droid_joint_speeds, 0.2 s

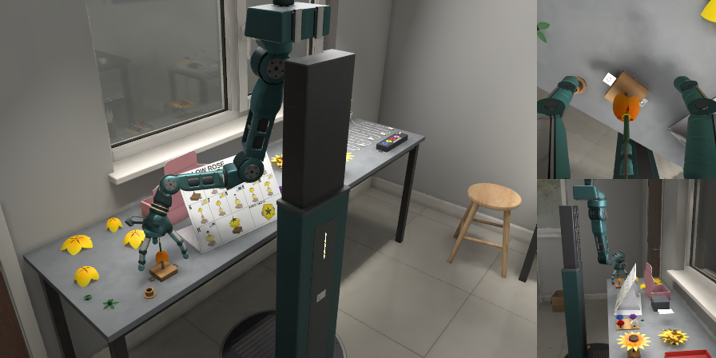R joints -63 7 85 27 -61 135, 219 373 82, 0 0 -100, 20 -98 0, 148, tips 0 -85 152, 72 42 152, -73 42 153. Torso joints 790. Base. Camera -907 972 996, 64 -62 -46, -70 -72 0

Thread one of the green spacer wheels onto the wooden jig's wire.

[0.00, -0.01, 0.08, -0.02, -0.07, 0.04, 0.05, 0.000, 0.052, 0.001, -0.032, -0.016, 0.001, 0.028, -0.014, 0.003, 0.000, 0.000, 0.000, 0.00]
